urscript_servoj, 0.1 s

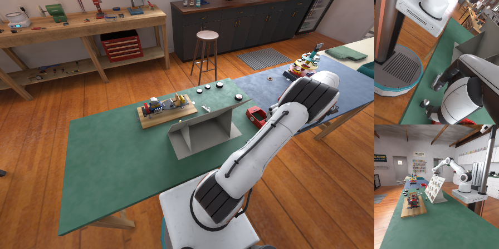R joints 73 46 69 -32 125 155, 245 -505 81, -1 1 -100, 6 100 1, 23, tips 21 35 177, 22 97 178, 9 62 105, -14 57 94, -30 56 85. Torso joints 524. Base. Camera 9 123 733, 56 -24 -79, -39 -92 0
servoj([1.2677, 0.8090, 1.1982, -0.5543, 2.1889, 2.7056])
rq_move(212)
set_thumb([0.021, 0.035, 0.177])
set_index([0.022, 0.097, 0.178])
set_middle([0.009, 0.062, 0.105])
set_ring([-0.014, 0.057, 0.094])
set_little([-0.030, 0.056, 0.085])
set_torso([0.524])
set_base([0.000, 0.000, 0.0000])

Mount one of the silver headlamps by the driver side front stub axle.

servoj([1.2697, 0.8156, 1.2095, -0.5254, 2.1456, 2.7314])
set_index([0.021, 0.098, 0.178])
set_little([-0.030, 0.056, 0.084])
set_base([0.000, 0.000, -0.0001])
